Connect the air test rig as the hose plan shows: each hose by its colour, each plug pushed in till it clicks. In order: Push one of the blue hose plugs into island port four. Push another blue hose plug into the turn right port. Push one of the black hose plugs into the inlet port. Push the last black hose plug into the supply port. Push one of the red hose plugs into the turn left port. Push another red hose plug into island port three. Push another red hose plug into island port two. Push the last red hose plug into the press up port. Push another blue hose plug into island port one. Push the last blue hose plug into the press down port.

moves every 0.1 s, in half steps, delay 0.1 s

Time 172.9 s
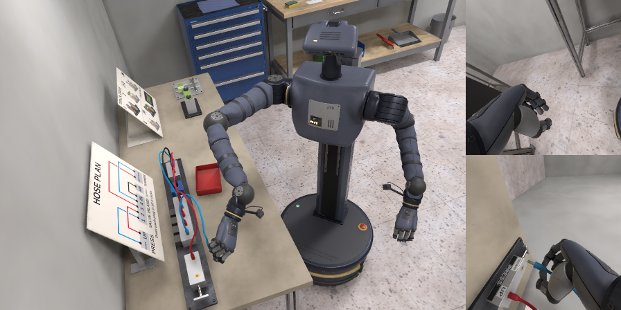C541 R447746398422561487517500401000t517535606i519556608m507545563r490542556l478542551e458692503 L629825459500600500549500587015t515468624i521438625m504438626r488437622l472435609e654752553

R422528468498514521500
R437536482499510517500
R454534494498506510500
R469526499
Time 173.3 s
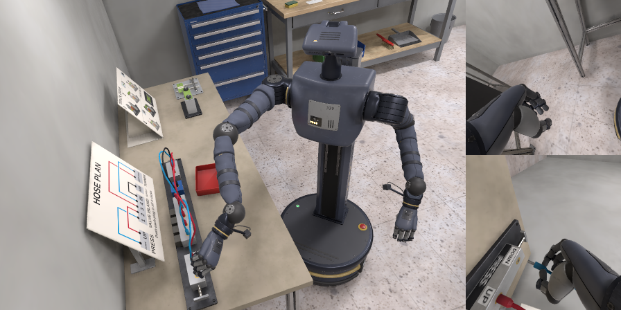C541 R432751392414551494507500400000t517535606i519556608m507545563r490543556l478542551e466700496 L629825459500600500549500587015t515468624i521438625m504438626r488437622l472435609e654752553

R483514502500500503500
hold
hold
hold
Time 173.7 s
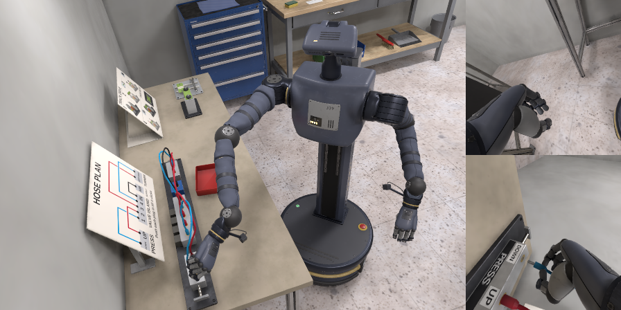C541 R429753392413550494507500400000t517535606i519556608m507545563r490543556l478542551e467703495 L629825459500600500549500587015t515468624i521438625m504438626r488437622l472435609e654752553

hold
hold
hold
R503508500
R506516500
